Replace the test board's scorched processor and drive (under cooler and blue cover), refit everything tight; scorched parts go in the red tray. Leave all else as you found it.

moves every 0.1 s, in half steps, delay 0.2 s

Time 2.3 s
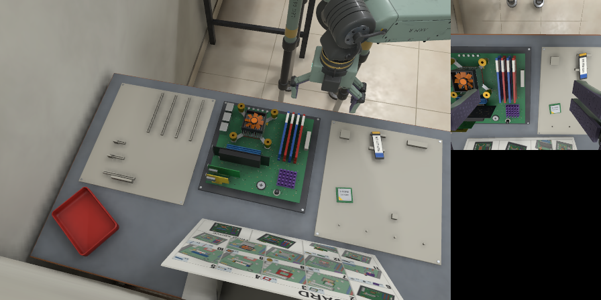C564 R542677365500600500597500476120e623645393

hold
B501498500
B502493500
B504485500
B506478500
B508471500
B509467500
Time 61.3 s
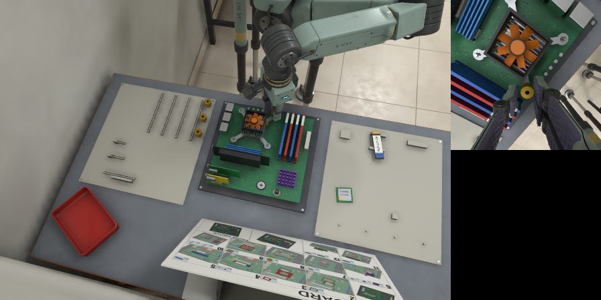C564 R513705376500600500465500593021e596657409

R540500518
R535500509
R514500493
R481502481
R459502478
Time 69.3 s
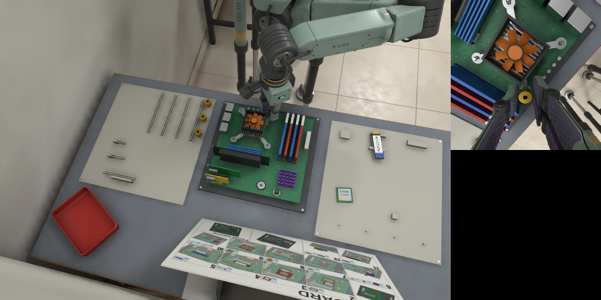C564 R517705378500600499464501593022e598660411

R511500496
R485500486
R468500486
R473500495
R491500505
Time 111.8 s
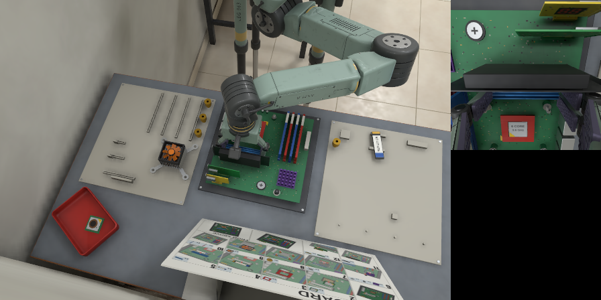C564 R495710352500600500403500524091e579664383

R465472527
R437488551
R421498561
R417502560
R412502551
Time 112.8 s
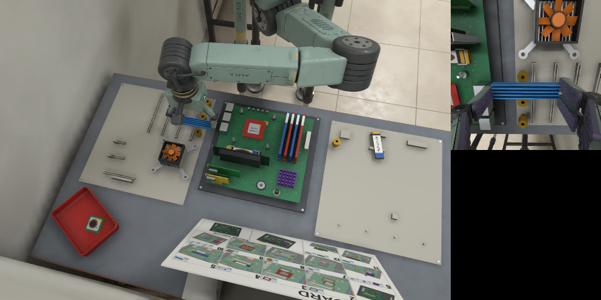C564 R458705372501600500403501524091e547653369

R440534504e445514483
R475550502e481522487
R496548499
R500534500
R500516500
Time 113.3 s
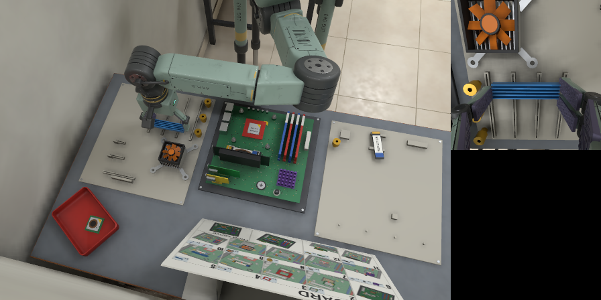C564 R444714373500600500403500524091e534659363

R501506497500500500510
R501502497500500500509
hold
hold
hold
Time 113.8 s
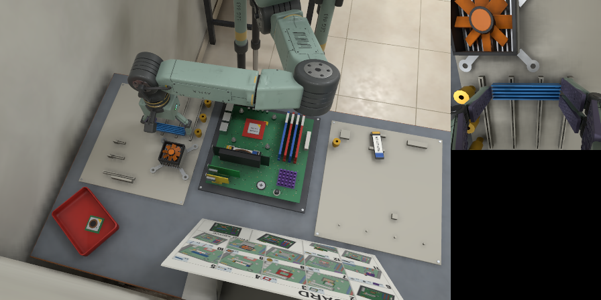C564 R444717373500600500403500524100e534660363

hold
R500482500
R504460499500502500460
R519436494498516501460
R538424487496534501460
R564438478494556500460
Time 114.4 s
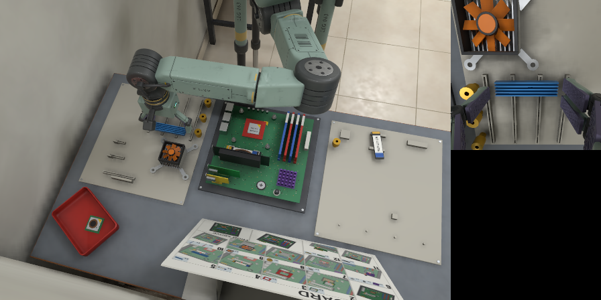C564 R446709372500600499404500529096e535657364

R587464470491576499460
R600486464489586498460
R604498464488590496460e602526533
R606504464487592492460e606504550
R604504464486590490468e604494564
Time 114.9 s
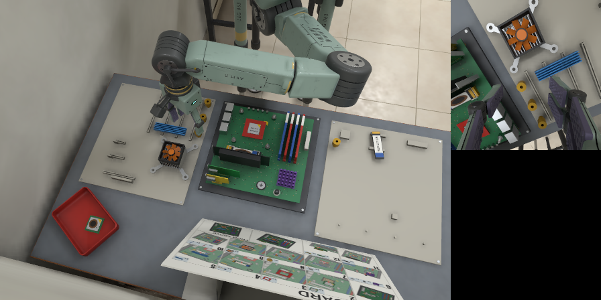C564 R469699364497600491445506583053e558662370

R603504463486590490500e599504568
R594508466488584489500e587506568
R568528470490560491500e560518547
R535550479494532494500e530530519
R512550485499514496500
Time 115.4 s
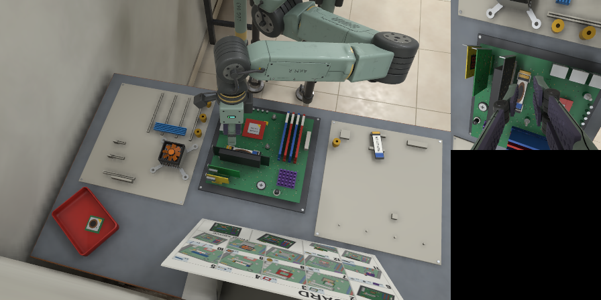C564 R493701356495598483514518597021e582664386

R502532493499504498500
R499514498
hold
hold
hold
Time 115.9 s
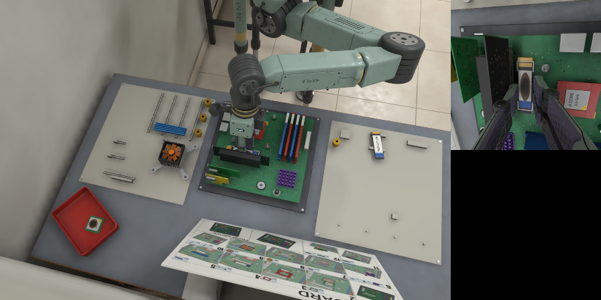C564 R495710353495598481524519595021e584668387

R500504500
R499508498
R499508498
R497506499
R498504501
R500504500
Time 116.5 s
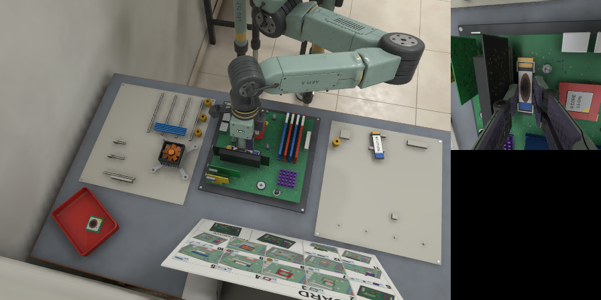C564 R495711353495598481524519595021e584668386

hold
R500502500500500500496
R499500498498500501500
R499500496496500501500
hold
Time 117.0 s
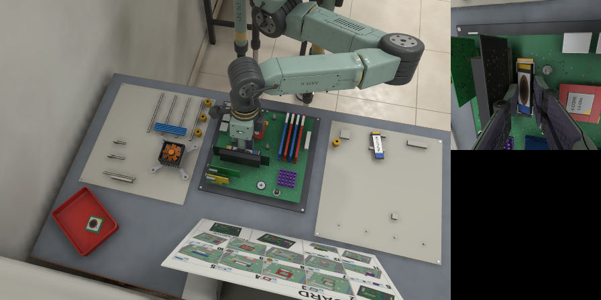C564 R495712353495598481524519595020e584669386

hold
hold
hold
R499498498498500501497
R499496496496500501500
R499494496494500502500
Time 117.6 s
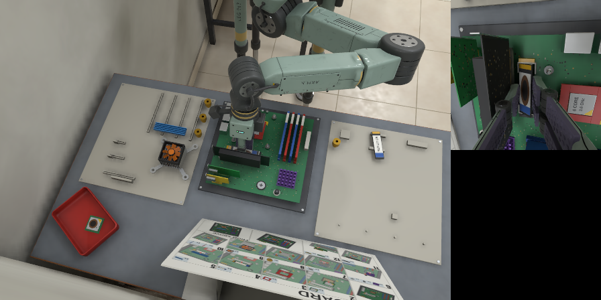C564 R495712352495598480524521595017e584669387

R499494492492500503492
R499494490492500503500
R498498494492500501490
R499498498
R499498498
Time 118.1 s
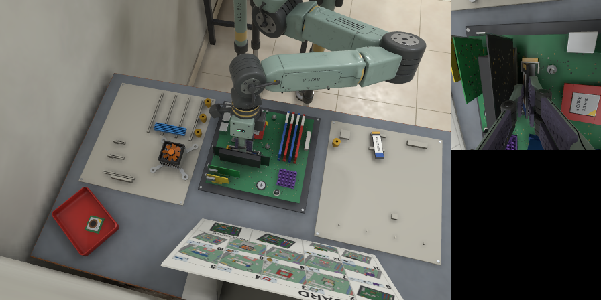C564 R495711351493597475523526594006e585669388

hold
hold
hold
R501484504
R503466508
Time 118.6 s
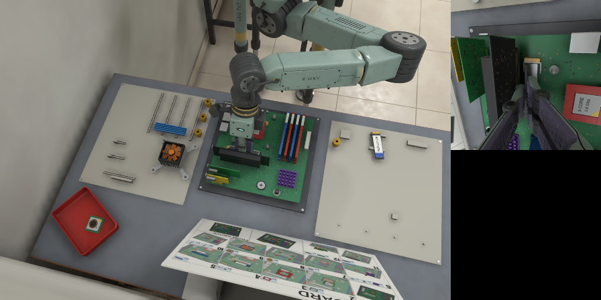C564 R495711351494596473523527593002e585668388

R503448514
R501436516
R492426513502504499500
R476426504503512501500
R444460485503524503500
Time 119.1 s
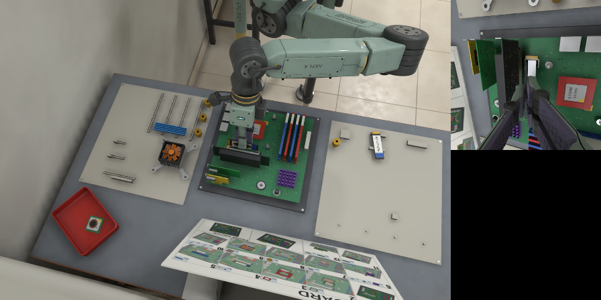C564 R495698354493596473523528593002e584661389

R414498466503532503500
R399518458501536504500
R402520460499538504500
R401520458500538506500
R401522458498538507500
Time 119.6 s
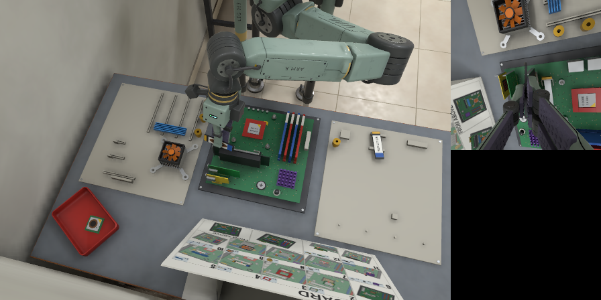C564 R473693346484597480549526583002e567661375

R401522458496538508500
R401520458497538510500
R401520458497538510500
R401522458494536508500
R401522458492536509500
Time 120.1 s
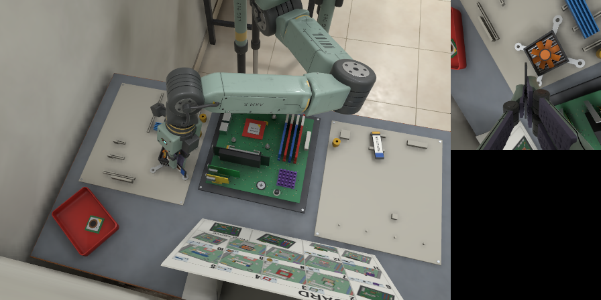C564 R449698336473595487572529563002e547668364

R401522458493536511500
R401520458491536511500
R399522458491536511500
R401520458489534512500
R404520459489534512500
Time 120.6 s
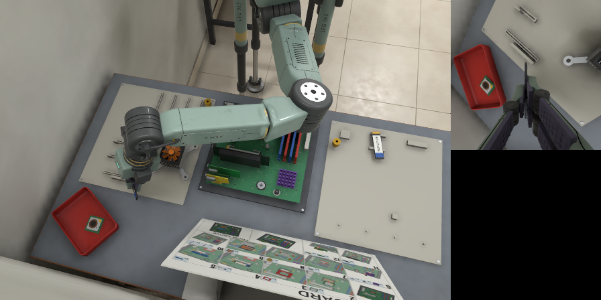C564 R419703324460592494587539531002e523675359

R411520461489532512500
R418518465489528510500
R442512473490520508500
R463508485494512506500
R484504491
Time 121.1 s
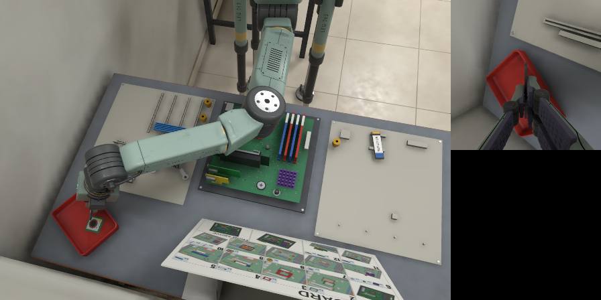C564 R398708315452588500588548505002e501679361

hold
hold
hold
R490516501
R482530502
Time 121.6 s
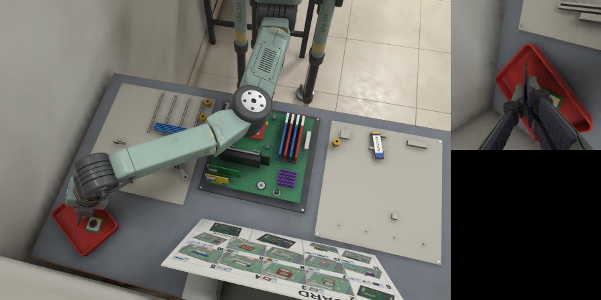C564 R395708313450587499587550501002e499679361

R480534503
R484530501
R489520499
R496508499500500500510
R500500500500502500503
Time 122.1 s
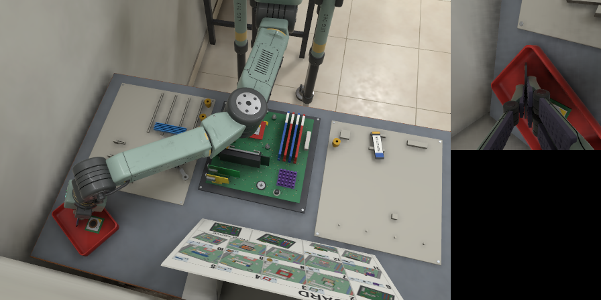C564 R390716314450587500587550501002e495683362

R500500500
hold
hold
hold
hold
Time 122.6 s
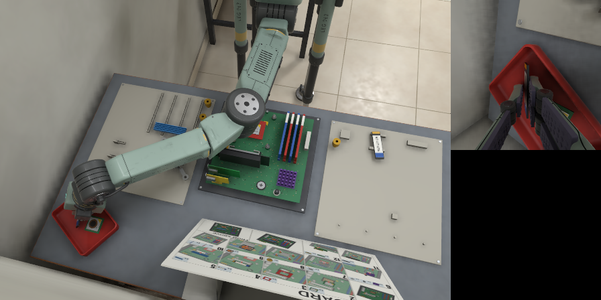C564 R390716314450587500587550501008e495683362

R508484499
R522466501500498500540
R546444503502496499540
R568436506503494497540
R589444512507488496540
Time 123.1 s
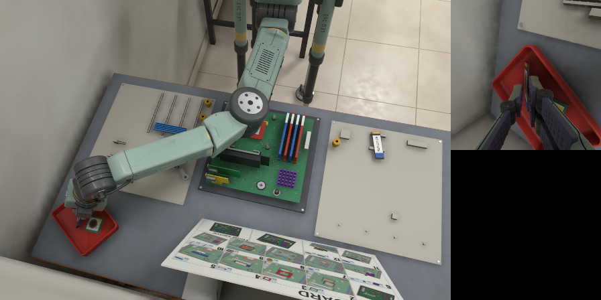C564 R397707314450587499587550503017e500680361

R599462519510482492540
R606472521514478491540
R609472522514478491540e591492501
R607474523514478491539e582494504
R609476522513478489500
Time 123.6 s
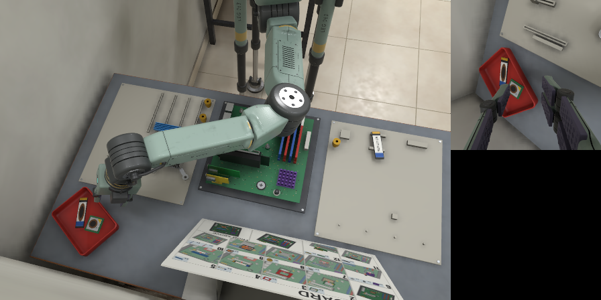C564 R421698319455589499587544520056e524675359

R609476522511478490500
R609478522511478490500
R609482522512476492500
R607486523512476492500
R610490524511476490500
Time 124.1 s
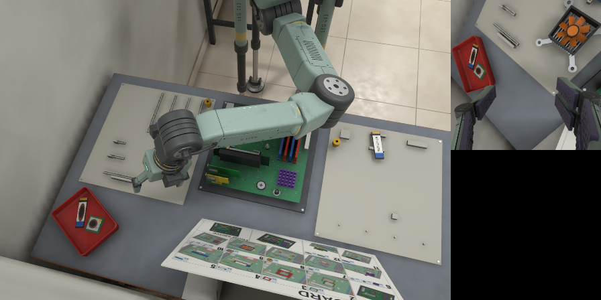C564 R451692325463593499584534543086e547672363

R610494524511478490500
R612500525511476490500
R608504524509476490500
R608508526509476490500
R610510526509476490500e579478564
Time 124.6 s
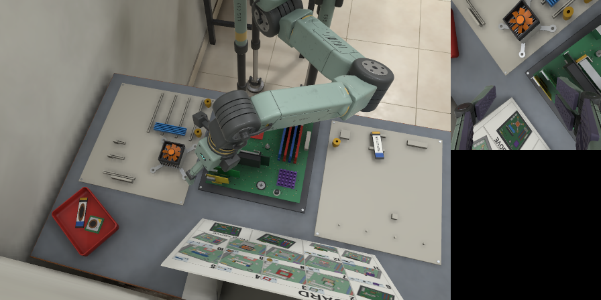C564 R483691332471596499572522565086e569671373

R608512526508476491500e575474570
R608512526507476489500e565486567
R608512524507476489500e561484572
R610512526508476491500e558470584
R608510526508476491500
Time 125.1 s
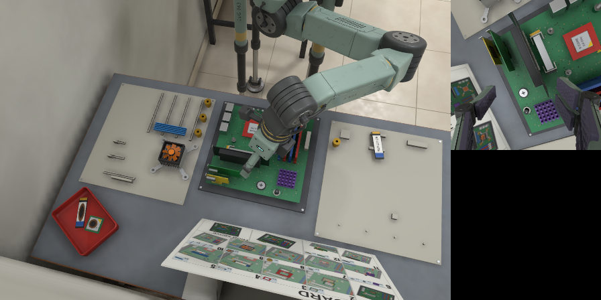C564 R513694339480598499557513581086e588667392

R606512527505476490500
R608512526505474490500
R606510525505476490500e533484578
R606512525505476490500e525466585
R606512525503476490500e521476580
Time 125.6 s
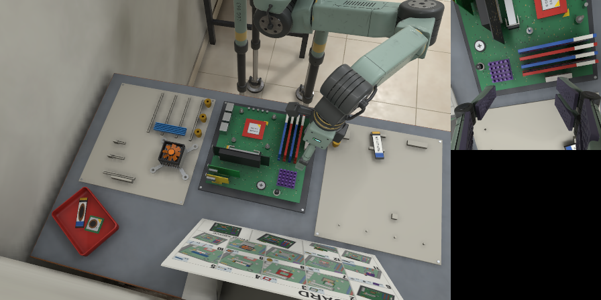C564 R542697346488599500537505593086e601664413

R608510526503474490500
R606512525503474490500
R606512525501476491500
R604514526501476491500
R590526522501478491500
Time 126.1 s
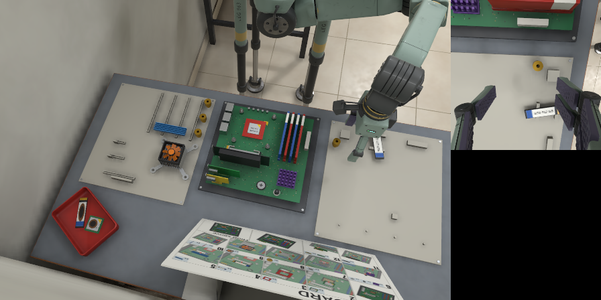C564 R572701353496600500514501599086e606662433

R569540517502484493500
R539542508501492496500
R513534502
R500518500
hold
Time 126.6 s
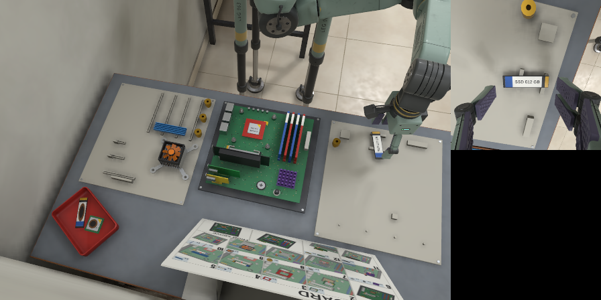C564 R584709356499600500504500600086e608666441

hold
R500498500500498500500
hold
R500506500
R499518498
